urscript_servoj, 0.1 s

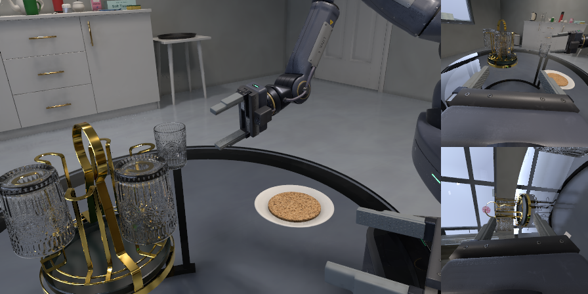R joints 6 57 11 104 129 43 74, 593 15 137, 65 73 -21, 1 -29 -96, 82. L joints 69 39 -2 128 89 80 -7, 363 355 131, 93 -37 -7, -37 -93 -3, 110. Torso joints 175. Camera 432 692 387, 21 -90 -39, -98 -21 -4
servoj([0.1010, 0.9889, 0.1912, 1.8148, 2.2573, 0.7578, 1.2894]) # right
rq_move(65) # right
servoj([1.1969, 0.6752, -0.0307, 2.2392, 1.5455, 1.3984, -0.1275]) # left
rq_move(0) # left
set_torso([0.175])

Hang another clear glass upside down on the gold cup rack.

servoj([0.1089, 0.9592, 0.0892, 1.7662, 2.0975, 0.7453, 1.1752]) # right
